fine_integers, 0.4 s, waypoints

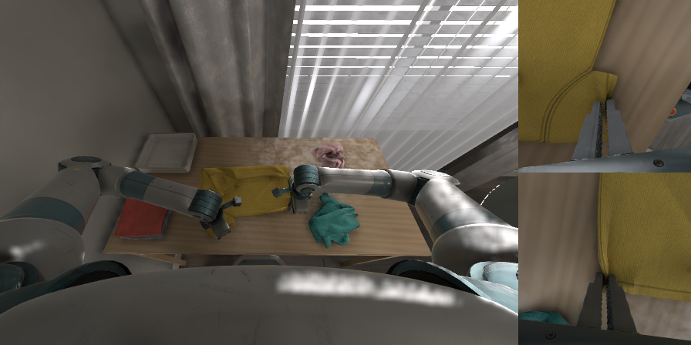R 395 -137 774, 5 1 -100, 100 6 5, 7. L 311 148 775, 5 3 -100, -83 -55 -5, 8. Base. Head 0 57. Camera 123 0 1470, 54 0 -84, 0 -100 0
39477,-13715,77401,21345,22574,658,729,31061,14832,77494,-27259,14691,-433,786,0,0,0,-15,9994

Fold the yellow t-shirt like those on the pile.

39763,-13709,77171,21346,22584,650,0,31483,15088,77274,-27256,14690,-434,84,1,-3,-2,-6,9994
